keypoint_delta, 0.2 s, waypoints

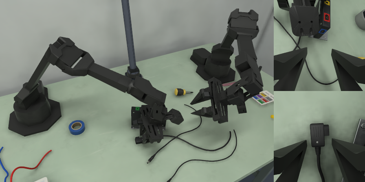R 31 626 476, -21 98 3, -21 -8 97, 37. L 207 502 510, -58 75 31, 7 -33 94, 36. Camera 646, 0 64 77, 100 -1 0

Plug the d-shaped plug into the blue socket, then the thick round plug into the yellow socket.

R499503500 L500500500500500500500500500
